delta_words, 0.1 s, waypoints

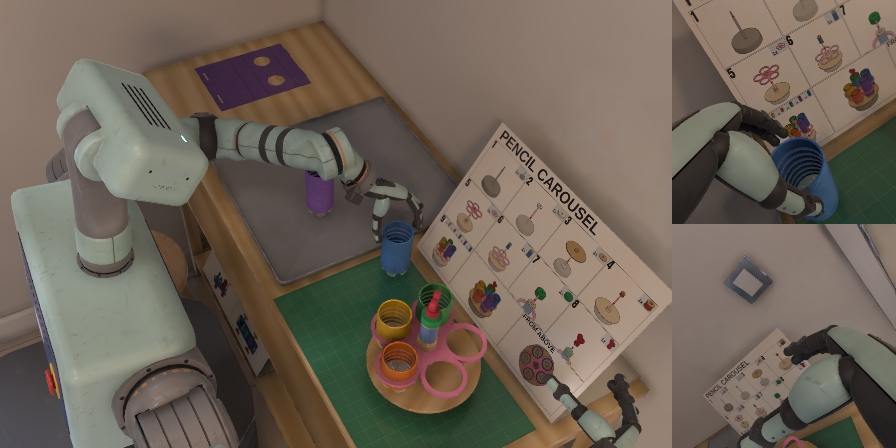R 290 749 414, -22 7 97, 91 37 18, 81, tips 13 -10 103, 18 89 104, 3 90 105. L 119 1008 866, 16 92 -35, -91 0 -41, 66, tips 13 0 105, 18 -79 106, 4 -79 105. Base. Camera 1116, 1 75 66, 100 -1 0

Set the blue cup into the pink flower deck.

R right 0 ccw 1 L right 2 down 6 near 4 cw 1 close 1t500498500i500503500m500502500
